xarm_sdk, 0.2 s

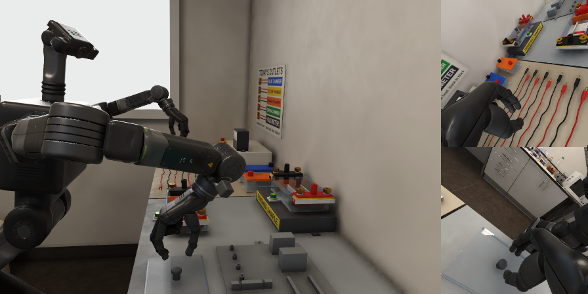R 405 -391 78, 0 0 -100, -100 -4 0, 36, tips 15 21 124, 24 72 125, 6 72 125, -10 40 66, -21 39 59. L 408 426 193, 0 0 -100, -87 50 0, 16, tips 15 -31 125, 24 -62 126, 6 -62 125, -10 -41 66, -21 -39 59. Base. Camera 405 -1056 442, 13 97 -19, 99 -13 3
right.set_servo_cartesian([404.6, -391.4, 78.2, 179.8, 0.2, -87.6])
right.set_gripper_position(317)
right.move_thumb(15.2, 21.3, 124.0)
right.move_index(23.7, 72.2, 125.3)
right.move_middle(6.4, 72.0, 125.0)
right.move_ring(-9.8, 40.5, 66.1)
right.move_little(-21.3, 38.9, 59.4)
left.set_servo_cartesian([408.2, 426.0, 193.1, -180.0, 0.3, -120.1])
left.set_gripper_position(138)
left.move_thumb(15.2, -31.5, 124.6)
left.move_index(23.5, -61.9, 125.7)
left.move_middle(6.0, -62.4, 125.4)
left.move_ring(-10.1, -40.5, 66.2)
left.move_little(-21.1, -39.5, 59.3)
base.move(0.0, 0.0, 0.0)

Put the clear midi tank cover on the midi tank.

right.set_servo_cartesian([405.6, -393.4, 54.4, 180.2, -0.1, -88.4])
right.set_gripper_position(316)
right.move_thumb(15.5, 21.0, 123.8)
right.move_index(23.5, 71.8, 125.1)
right.move_middle(6.4, 72.1, 124.9)
right.move_ring(-9.8, 40.5, 66.3)
right.move_little(-21.1, 38.9, 59.4)
left.set_servo_cartesian([408.5, 426.4, 193.1, -180.0, 0.3, -120.1])
left.move_thumb(15.4, -32.1, 124.5)
left.move_index(23.5, -61.2, 125.6)
left.move_middle(5.9, -61.8, 125.3)
left.move_ring(-10.2, -40.6, 65.9)
left.move_little(-21.2, -39.4, 59.1)
base.move(0.0, -0.1, 0.0)
